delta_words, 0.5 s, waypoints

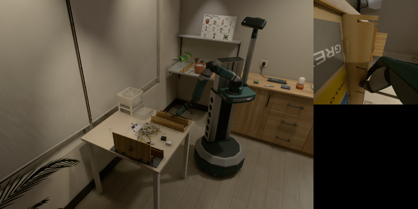R 140 1090 1646, -76 58 30, -45 -12 -89, 0, tips 16 40 124, 17 53 126, 6 45 63. Base. Camera 1151, 0 51 86, 100 0 0

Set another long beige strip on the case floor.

R down 2 tipaway 0 open 2t499494500i499506500m500500500 B500500500
